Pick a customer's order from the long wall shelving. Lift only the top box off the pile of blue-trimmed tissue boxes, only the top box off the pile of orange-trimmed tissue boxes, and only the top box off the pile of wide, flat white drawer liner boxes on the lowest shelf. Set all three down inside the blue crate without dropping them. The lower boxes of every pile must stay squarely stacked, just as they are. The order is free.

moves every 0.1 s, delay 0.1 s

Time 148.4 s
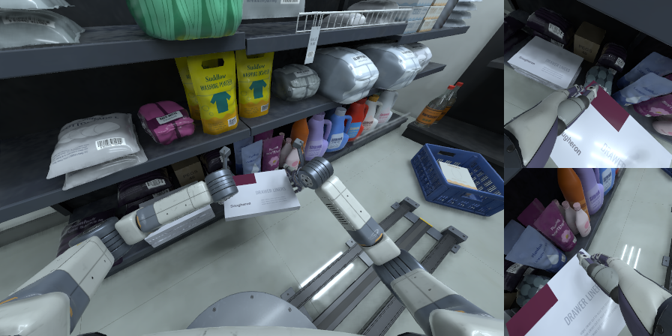C545 R526627360430568521564548559031t569587587i532629610m506638616r480629611l455609597e593617278 L488627352558568545582452468030t568412586i532372610m506362616r479371611l455391597e409605290 E500545

Lm502517510 B503496489
Rm501484509r500497502l502492505 B503495487
Lm501517510 B503494485
L509498500 B504494484
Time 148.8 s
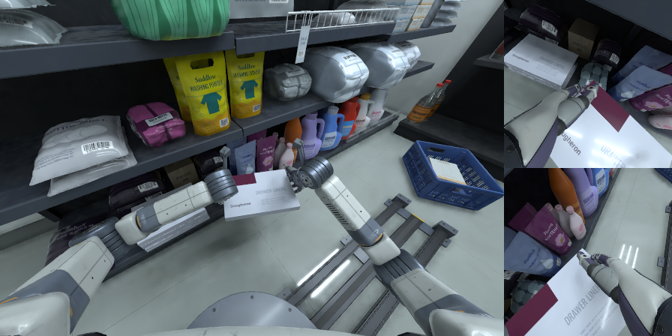C545 R526627360430568521564548559031t569587587i531629610m505638616r479629611l454609597e593617278 L488627352558568545582452468030t568412586i532372610m506362616r479370611l455391596e409605289 E500545

B505493484
Rr501497502l502493504 B505493483
Ll502507505 B505494484
Rm502484510 Lr500503501 B504494484
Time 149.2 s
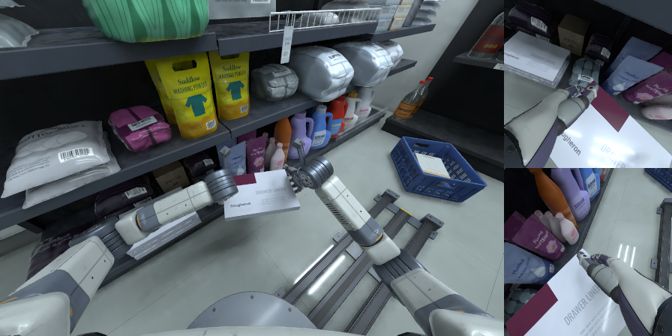C545 R526627360430568521564548559031t569587587i531629610m505638616r479629611l454609597e593617278 L488627352558568545582452468030t568412586i532372610m506362616r479370611l455391596e409605289 E500545

B503494486
B504495487
B504496489
Rl502493504 B502497492
